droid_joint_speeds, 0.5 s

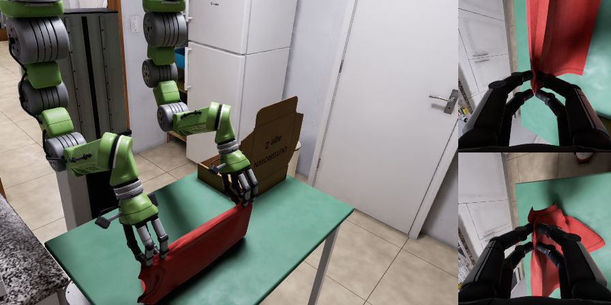R joints 1 -15 40 95 145 109 -37, 551 -207 157, 50 0 -86, -86 0 -50, 0, tips 18 -7 146, 18 9 146, -18 9 146, -18 -8 147. L joints -13 -17 46 89 27 -107 46, 550 118 155, 50 1 -87, -87 -1 -50, 2, tips 19 9 146, 18 -9 147, -18 -8 147, -18 9 147. Torso joints 827. Base. Camera 1029 -533 747, -57 67 -48, 73 68 7

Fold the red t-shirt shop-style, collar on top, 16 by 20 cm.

[0.01, 0.12, 0.00, -0.10, 0.01, 0.01, -0.01, 1.00, 0.000, 0.000, 0.000, 0.000, 0.000, 0.000, 0.000, 0.000, 0.000, 0.000, 0.000, 0.000, 0.02, 0.11, 0.00, -0.10, 0.03, -0.02, -0.03, 1.00, 0.000, 0.000, 0.000, 0.000, 0.000, 0.000, 0.000, 0.000, 0.000, 0.000, 0.000, 0.000, 0.000, 0.000, 0.000, 0.000]
